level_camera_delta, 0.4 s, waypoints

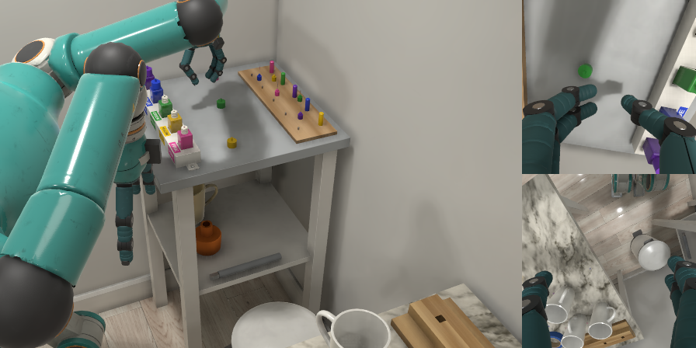R -170 605 692, 0 100 0, 0 0 100, 126, tips 0 -75 146, 12 74 147, -12 74 147. L -128 756 1393, -1 100 -1, -83 -1 -56, 27, tips 0 23 146, 12 -22 147, -12 -21 147. Base. Camera 847, 1 60 80, 100 -2 0

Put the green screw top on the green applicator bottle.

R500500500500500500500 L542542507500454499501t500500500i500501500m500500500 B500500500
